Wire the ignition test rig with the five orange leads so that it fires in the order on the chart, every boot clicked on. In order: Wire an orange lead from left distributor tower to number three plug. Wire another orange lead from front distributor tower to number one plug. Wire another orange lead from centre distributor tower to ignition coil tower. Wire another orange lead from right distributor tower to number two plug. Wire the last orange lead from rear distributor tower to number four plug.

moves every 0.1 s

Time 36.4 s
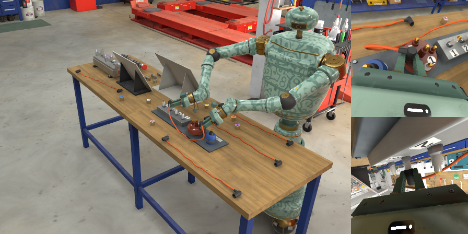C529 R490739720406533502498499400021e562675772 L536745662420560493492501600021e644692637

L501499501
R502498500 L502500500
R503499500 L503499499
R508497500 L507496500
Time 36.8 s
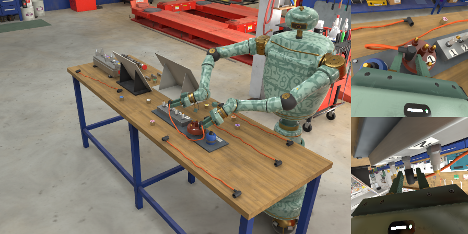C529 R491739720406534502498499400034e562675772 L537744662419559493492501600034e645692636

R514494500 L512492501
R519490500 L516487502
R522486500 L519482501
R522480500503499499500e500489512 L521476500502498500500
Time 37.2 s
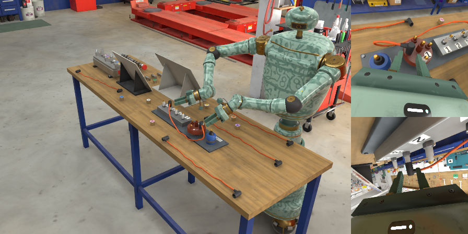C529 R500734720406534501498499400034e562674777 L545738663419559493492500600034e649692629

R521477499506497498500e499485510 L522472497505496500500e511494477
R519479498513495495500 L525475491511491500500
R515483498521493492500 L528479486517485499500
R513487497525490489500 L530485482521480499500
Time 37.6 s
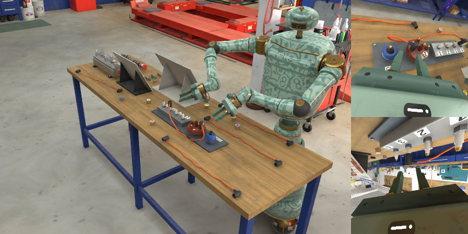C529 R507726719409541502506518402034e562667781 L555728659421560492478485596034e656692619

R513490497527489488500 L530488479523477500500
R513492497528487487500e497481495 L531490478524476501500
R513493496527486487500e497481494 L532492478524476502500
R512493496526485487500e498483495 L532493478524476502500
